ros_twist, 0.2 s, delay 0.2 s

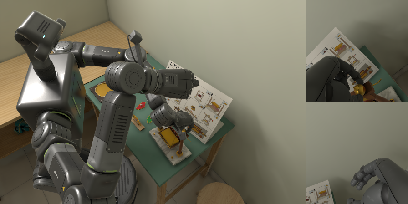R 440 -201 633, 29 50 -82, 95 -22 20, 22, tips 15 28 125, 24 65 126, 7 65 125, -10 40 66, -22 39 60. L 506 -137 249, 3 2 -100, -91 -42 -4, 3, tips 8 -35 124, 23 -62 125, 7 -44 70, -9 -41 63, -21 -40 57. Base. Camera 297 -648 1110, 9 63 -77, 99 -13 0

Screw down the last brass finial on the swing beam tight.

right_twist: {linear: {x: 0.000, y: 0.000, z: 0.000}, angular: {x: 0.00, y: 0.00, z: 0.00}}
right_gripper: {position: 0.022}
right_thumb: {thumb_x: 0.000, thumb_y: 0.000, thumb_z: 0.000}
right_index: {index_x: 0.000, index_y: 0.000, index_z: 0.000}
right_middle: {middle_x: 0.000, middle_y: 0.000, middle_z: 0.000}
right_ring: {ring_x: 0.000, ring_y: 0.000, ring_z: 0.000}
right_little: {little_x: 0.000, little_y: 0.000, little_z: 0.000}
left_twist: {linear: {x: 0.000, y: 0.000, z: 0.000}, angular: {x: 0.00, y: 0.00, z: 0.00}}
left_gripper: {position: 0.000}
left_thumb: {thumb_x: -0.031, thumb_y: 0.042, thumb_z: 0.013}
left_index: {index_x: 0.025, index_y: -0.041, index_z: 0.017}
left_middle: {middle_x: 0.000, middle_y: 0.000, middle_z: 0.000}
left_ring: {ring_x: 0.000, ring_y: 0.000, ring_z: 0.000}
left_little: {little_x: 0.000, little_y: 0.000, little_z: 0.000}
cmd_vel: {linear: {x: 0.000, y: 0.000}, angular: {z: 0.00}}
